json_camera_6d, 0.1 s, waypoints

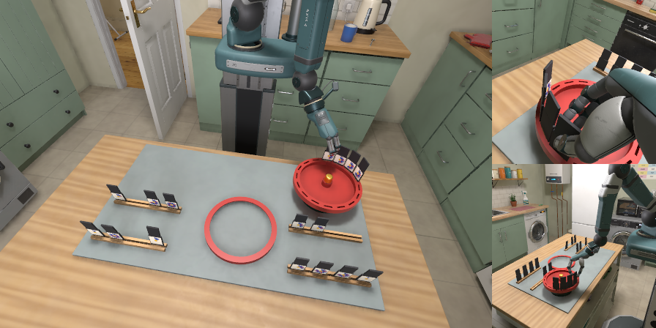R 288 -59 803, 40 60 69, 10 72 -69, 21, tips 15 29 125, 22 65 125, 3 64 125. Base. Camera 1479, 5 -69 -72
{"arm": {"position": [0.288, -0.059, 0.803], "rotation": [0.912, -0.344, -0.222, 0.104, 0.719, -0.688], "gripper": 0.021, "thumb": [0.015, 0.029, 0.125], "index": [0.022, 0.065, 0.125], "middle": [0.003, 0.064, 0.125]}, "base": [0.000, 0.000, 0.000]}

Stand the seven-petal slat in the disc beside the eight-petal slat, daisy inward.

{"arm": {"position": [0.289, -0.069, 0.793], "rotation": [0.913, -0.345, -0.217, 0.107, 0.717, -0.689], "gripper": 0.021, "thumb": [0.015, 0.028, 0.124], "index": [0.022, 0.065, 0.125], "middle": [0.004, 0.064, 0.125]}, "base": [0.000, 0.000, -0.001]}
